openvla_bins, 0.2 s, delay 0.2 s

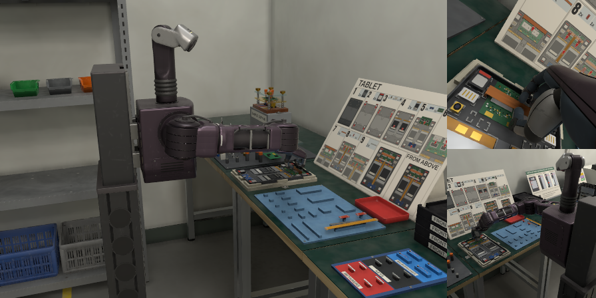R 270 76 1651, 2 91 42, 97 -12 20, 3, tips 15 27 90, 16 49 92, 5 37 58, -8 35 52, -18 33 47. Base. Camera 565, -2 -96 -28

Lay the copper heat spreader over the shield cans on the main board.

128 128 128 128 128 128 12 128 126 128 128 130 128 128 128 128 128 128 128 128 128 128 128 128 128
